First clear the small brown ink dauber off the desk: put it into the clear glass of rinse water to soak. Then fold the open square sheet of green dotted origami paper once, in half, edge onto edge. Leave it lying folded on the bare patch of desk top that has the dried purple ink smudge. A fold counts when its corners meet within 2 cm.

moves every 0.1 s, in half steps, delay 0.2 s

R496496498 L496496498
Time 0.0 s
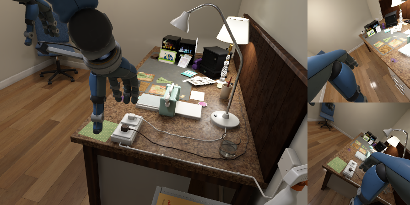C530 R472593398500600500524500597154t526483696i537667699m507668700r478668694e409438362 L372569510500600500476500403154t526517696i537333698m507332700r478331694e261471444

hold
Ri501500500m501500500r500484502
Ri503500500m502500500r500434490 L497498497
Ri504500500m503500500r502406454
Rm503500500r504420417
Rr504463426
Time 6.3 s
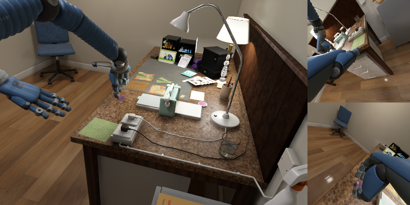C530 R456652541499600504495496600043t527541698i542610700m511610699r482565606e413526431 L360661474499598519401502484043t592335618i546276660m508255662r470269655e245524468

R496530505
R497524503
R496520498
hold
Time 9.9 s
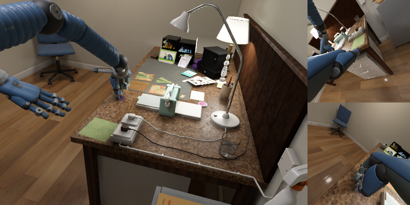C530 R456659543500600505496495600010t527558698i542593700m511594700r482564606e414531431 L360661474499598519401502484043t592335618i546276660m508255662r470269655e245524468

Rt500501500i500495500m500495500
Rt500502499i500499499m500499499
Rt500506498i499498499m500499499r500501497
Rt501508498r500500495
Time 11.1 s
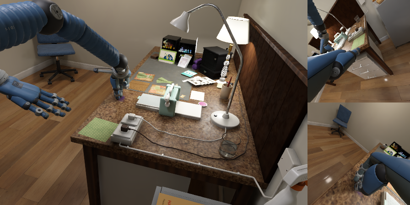C530 R456658542500600505496495600003t527560698i542588700m511590700r482565596e414531431 L360661474499598519401502484043t592335618i546276660m508255662r470269655e245524468

R497464497
R497450497
R497432497
R498420495
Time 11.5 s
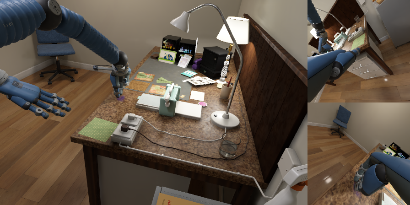C530 R455654543500600506496494600003t527560698i542588700m511590700r482568593e413528431 L360661474499598519401502484043t592335618i546276660m508255662r470269655e245524468

R498422495498500499500
R498446495
R497472497
hold
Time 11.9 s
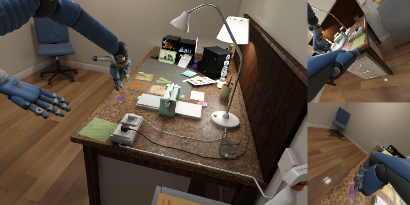C530 R455641543500600506496494600003t527560698i542588700m511590700r482568593e410519430 L360661474499598519401502484043t592335618i546276660m508255662r470269655e246524468

hold
hold
hold
hold
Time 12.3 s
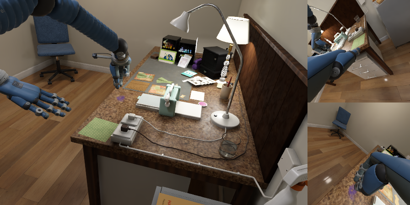C530 R455640542500600505496495600002t527561698i542588700m511590700r482568593e409517430 L360661474499598519401502484043t592335618i546276660m508255662r470269655e246524468

R498494495
R496492494
R496490494
hold
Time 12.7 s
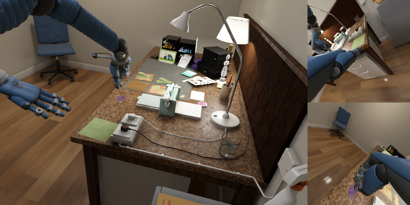C530 R455640542500600505496495600002t527561698i542588700m511590700r482568593e409517430 L360661474499598519401502484043t592335618i546276660m508255662r470269655e245524468

hold
hold
hold
hold
hold
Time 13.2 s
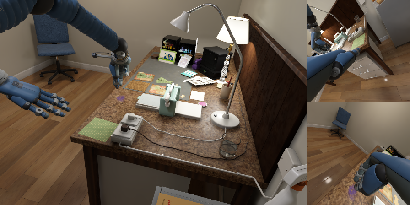C530 R455639542500600505496495600002t527561698i542588700m511590700r482568593e409516430 L360661474499598519401502484043t592335618i546276660m508255662r470269655e245524468

R525466474501504498500e511490494
R552438451500508496500e517458486
R575412434500512496500
R575408433500512496500
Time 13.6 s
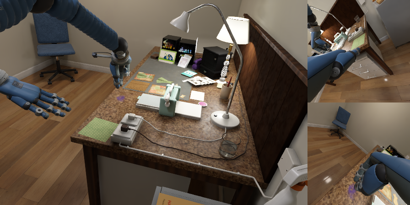C530 R458637540501600505497495600002t526561698i542588700m511590700r482568593e409515430 L360661474499598519401502484043t592335618i546276660m508255662r470269655e245524468

R577412433498512495500
R578414436496512494500
R580420432495512496500
R581426431495512496500
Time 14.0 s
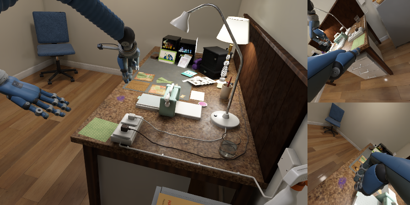C530 R474620527506600506505494600002t526561698i542588700m511590700r482568593e412496423 L360661474499598519401502484043t592335618i546276660m508255662r470269655e245524468

R584436428496512494500e519478482
R585444426496512494500e525482483
R588456425496514494500t501505499m499497498e529490484
R591466422496514494500
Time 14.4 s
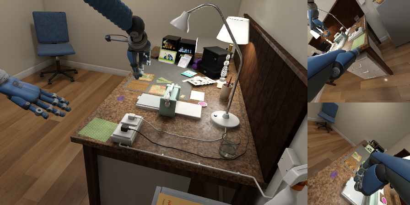C530 R489608515509600504513495599002t526561698i542588700m511590700r482568593e415487417 L360661474499598519401502484043t592335618i546276660m508255662r470269655e245524468

R594480421496512494500
R596488420496512494500
R596494420498512495500
R598498416499512493500e553514484
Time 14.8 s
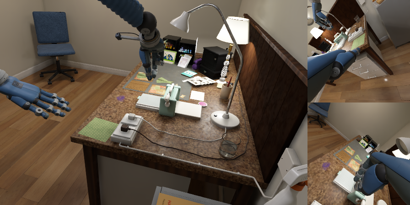C530 R505605503512599502519496598002t527561698i542588700m510590699r482568593e419484414 L360661474499598519401502484043t592335618i546276660m508255662r470269655e245524468

R598500416499512493500e556516483
R598500416497514492500e556520483
R597500418497514492500e554526487
R595500417497512492500
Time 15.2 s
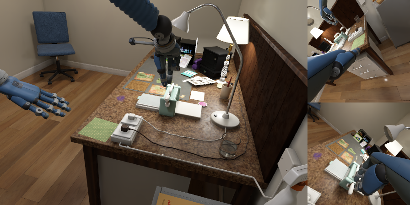C530 R524605488515599500527496596002t527561698i542588700m510590699r482568593e428483409 L360661474499598519401502484043t592335618i546276660m508255662r470269655e245524468

R597500418499512493500
R597500418499512493500
R598502416499514493500
R595502417499512493500
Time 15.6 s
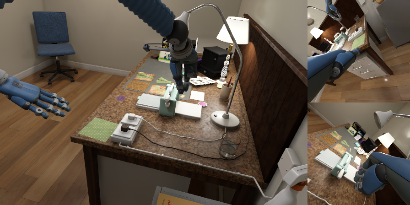C530 R542606474518598497534496594002t527561698i542588700m510590699r482568593e438484404 L360661474499598519401502484043t592335618i546276660m508255662r470269655e245524468

R597502418499512493500e559542480
R597500418499512493500e560544478
R597500418499514493500e558546477
R594502421500514491500
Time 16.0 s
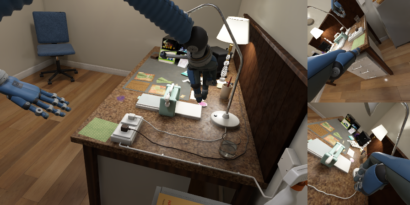C530 R561607459521598495541496591002t527561698i542588700m510590699r482568593e447488400 L360661474499598519401502484043t592335618i546276660m508255662r470269655e245524468

R587510427500512491500
R576520435500510491500
R567538442
R557552449500504496500
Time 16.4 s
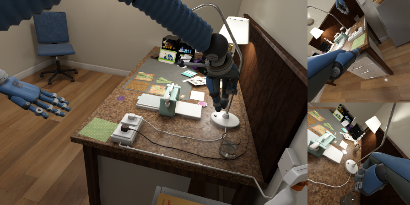C530 R579609446523597492548496588002t527561698i542588700m510590699r482568593e457494394 L360661474499598519401502484043t592335618i546276660m508255662r470269655e245524468

R550568456
R540574463
R530570472e545578476
R517560481
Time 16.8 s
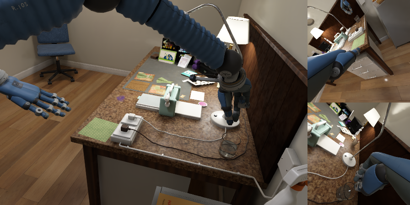C530 R590620437524597491550496587002t527561698i542588700m510590699r482568593e466504390 L360661474499598519401502484043t592335618i546276660m508255662r470269655e245524468

R507548490
R499540497
R496524500
hold
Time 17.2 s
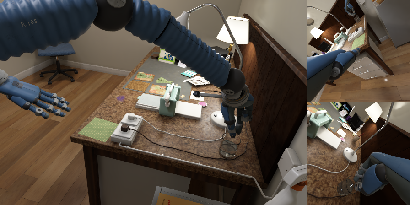C530 R594631433525596491550495587002t527561698i542588700m510590699r482568593e472514387 L360661474499598519401502484043t592335618i546276660m508255662r470269655e244524468

hold
hold
Rt500503499i500498499m500498499
Rt500501500i500499500m500499500
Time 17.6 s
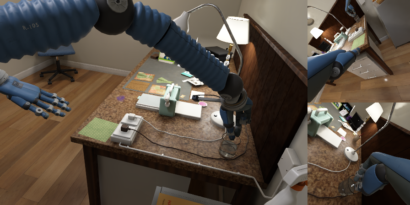C530 R594634434525596491550495587002t527561698i542588700m510590699r482568593e473516386 L360661474499598519401502484043t592335618i546276660m508255662r470269655e245524468

Rt500499500i500501500m500501500
Rt500498500i500502500m500502500
Rt500497500i500504500m500504500
Rt500495500i500505500m500505500
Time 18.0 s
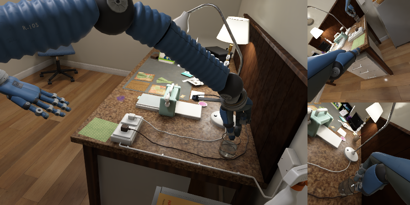C530 R594634434525596491550495587004t527560698i542589700m510591699r482568593e473516386 L360661474499598519401502484043t592335618i546276660m508255662r470269655e245524468

Rt500494500i500510500m500508500r500498506
Rt500495500m501508500r500499509
Ri499507500r500499509
Ri499500500m501500501r500499507
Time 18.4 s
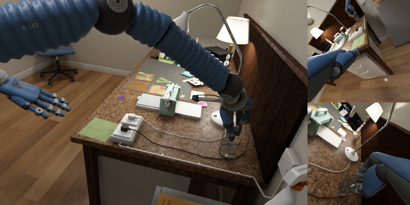C530 R594634434525596491550495587017t526554698i542597700m510598699r482566596e473516386 L360661474499598519401502484043t592335618i546276660m508255662r470269655e245524468

Ri500498500m500497500r500498505
Rm500496500
R492490499500498500500
R474466500498486499500i500499500r500500501
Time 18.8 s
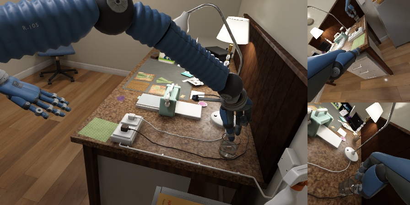C530 R594634434525596491550495587020t526552698i542598700m511598699r482564605e473516386 L360661474499598519401502484043t592335618i546276660m508255662r470269655e245524468

R450438500495474498500
R423430501493466497500
R404440499492462499500
R391462500489460500500e470436498
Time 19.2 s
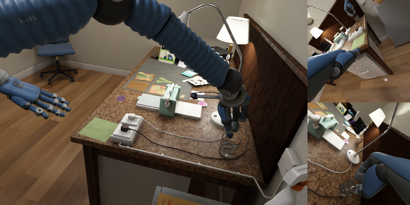C530 R589628434527596492541496591019t526552698i542597700m511597699r482564606e472510385 L360661474498598519401502484043t592335618i546276660m508255662r470269655e245524468

R382478501489460500500
R379486502491460500500
R379488502490460502500 L503498497
R381488502490460502500 L527500492500502500500
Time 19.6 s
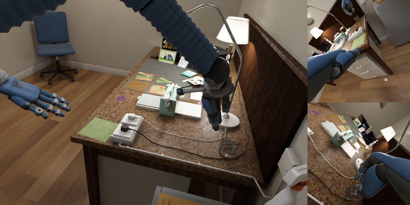C530 R570622435532594494517500599019t526552698i542597700m511597699r482564606e466492382 L360661474499598519401502484043t592335618i546276660m508255662r470269655e245524468

R383488503490458502500e468470514 L557502486500504500500
R380490504490458502500e468472514 L577504479500506500500
R377492501490458502500e465472515 L584504478
R373494501488460501500e461474520 L584504478503506499500
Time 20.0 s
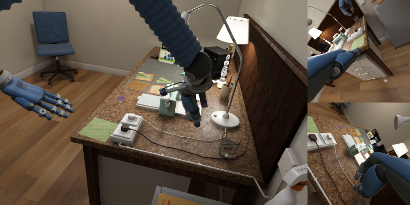C530 R546620436536593499488506599019t526552698i542597700m511597699r482564606e458478380 L368662472498598518401501486043t592335618i546276660m508255662r470269655e255523468

R370496502488460501500e460476522 L581504479
R376500504488460501500 L582504477502506496500
R381508502490460502500 L582504477502506496500e578524482
R390514502490458502500 L581506479502506496500e577526479
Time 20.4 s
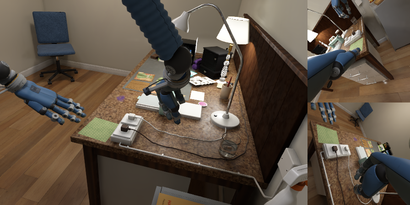C530 R527620436537593502467512594019t526552698i542597700m511597699r482564606e452471379 L382663469498598519401500489043t592335618i546276660m508255662r470269655e268523465

R395522500490458502500 L576510481502506496500e573528478
R399528502490458502500 L557518486e556534483
R399534502489460500500 L533526490e529544493
R396538503489460500500 L508530497e505548502
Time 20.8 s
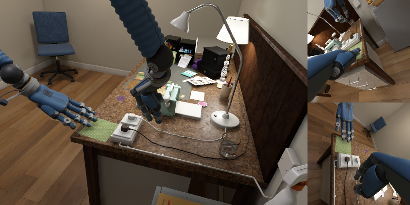C530 R508623437537593506444517581019t526552698i542597700m511597699r482564606e446467381 L397666465498598519400500492043t592335618i546276660m508255662r470269655e282525461

R397540501491462500500 L496528500
R428526499495474502500 L490518502
R465510500 L491512500i501497495
Li501497495
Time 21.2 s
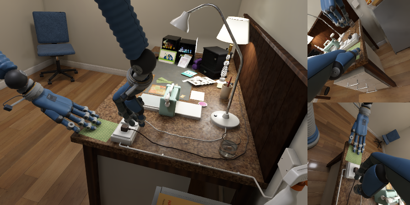C530 R490631437537592509427523564019t526552698i542597700m511597699r482564606e441468386 L400670465501598519400502493044t592335618i546273658m508255662r470269655e285531461

R499498497 Li501497495
R499498497499500502500 Li501497494
Li501497494
Ri500501500 Li501498494
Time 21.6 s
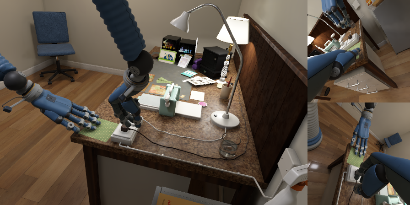C530 R488631437536593510425522562019t526552698i542597700m511597699r482564606e441469388 L400671465502598519400504493045t592335618i547272657m508255662r470269655e283534462

Rt523509499i502521503m500509503r500500502 Li501497493
Rt561534486i505565497m501544509r500499525
Rt577562463i505599479m500600497r495541575 Li500499499
Rt557581440i502598461m497617475r489622574 Li499501503
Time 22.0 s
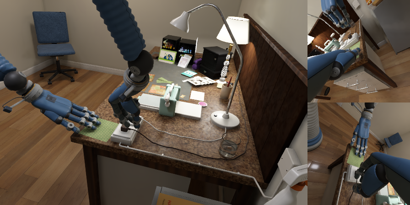C530 R487631438536593509425523562024t540556698i543610702m511603701r482564608e441469388 L400671465501598519400503493046t592335618i547270651m508255661r470269655e283534462

Rt507584430i500566460m495588465r489656527 Li499502504
Rt487554453i500531474m496550465r494619479 Lm500501502
Rt484524480i500512486 Li500501502
Rt490506498i500505494m500512488r500515486
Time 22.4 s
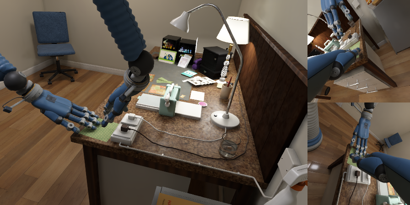C530 R487632438535593510425522562047t608651628i546721663m508728679r470699682e441469388 L399671465501598519400503493046t592335618i547270653m508254661r470269655e283534462

Rr499510490 Lm500502502
Rt495501501
Rt498501500 Lm500502502
Rt500501499 Li500501501
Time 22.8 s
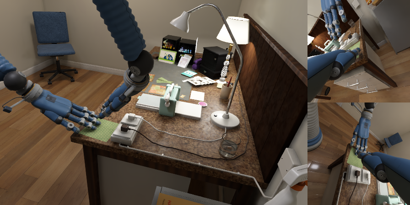C530 R488631437535593510425522562046t593665619i547729654m508745663r470729658e441469388 L399671465501598519400503493046t592335618i547271654m508255662r470269655e283534462

R496496498
R489514500t500500499 L484500497499498502500
R479544504t501500500e528536517 L461500498499496502500
R469570506t499500500e539552520 L443500501499494502500
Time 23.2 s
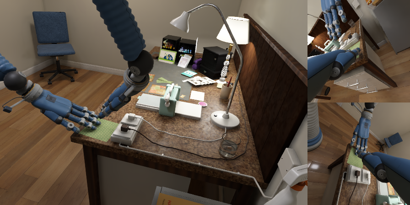C530 R487632437536593510425522562046t593665619i547729654m508745663r469731655e441469388 L399671465501598519400503493046t592335618i547271654m508255662r470269655e283534462

R465578511e544560519 L434502502499492502500m501502502
R463578510e544564519 L433502499499492502500
R464578508e546566516 L433502499500492504500
R469572506e544566515 L448500499
